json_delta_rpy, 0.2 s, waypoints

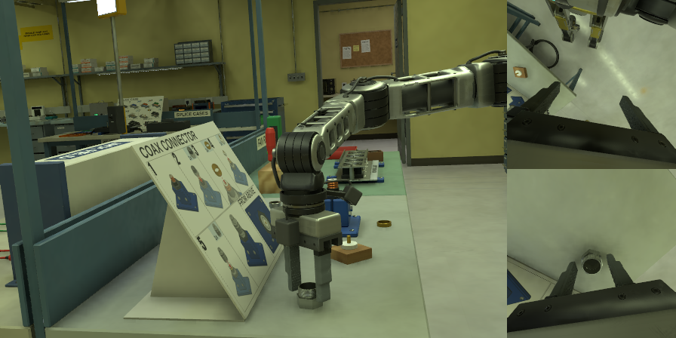R 569 -107 27, 0 0 -100, -22 97 0, 55. L 246 133 379, 0 0 -100, 0 100 0, 110. Camera 954 638 347, -38 -91 -15, -92 39 -7

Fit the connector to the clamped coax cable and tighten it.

{"right": {"position": {"x": 0.0, "y": 0.3, "z": -4.8}, "rotation": {"roll": 0.0, "pitch": -0.1, "yaw": 0.0}}, "left": {"position": {"x": -0.1, "y": -0.1, "z": 0.0}, "rotation": {"roll": 0.0, "pitch": 0.0, "yaw": 0.1}}}
